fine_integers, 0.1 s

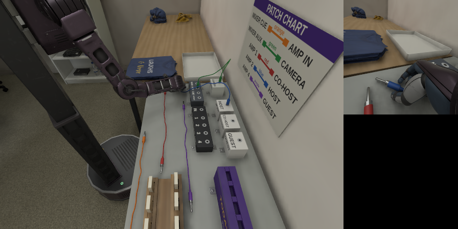R 476 -177 12, -7 52 -85, 99 12 0, 13, tips 13 21 104, 13 57 105, 5 37 62, -8 34 55, -18 33 50. Base. Camera -52 -793 630, 43 54 -72, 75 -66 -4
47581,-17680,1190,-17756,-20067,-5007,1293,1306,2119,10417,1306,5656,10480,505,3686,6246,-801,3405,5541,-1801,3265,4997,0,0,0

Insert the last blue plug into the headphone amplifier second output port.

47562,-17685,1111,-17771,-20061,-4993,745,1307,2525,10416,1307,5356,10480,499,3693,6195,-803,3416,5492,-1803,3277,4971,9,-2,1
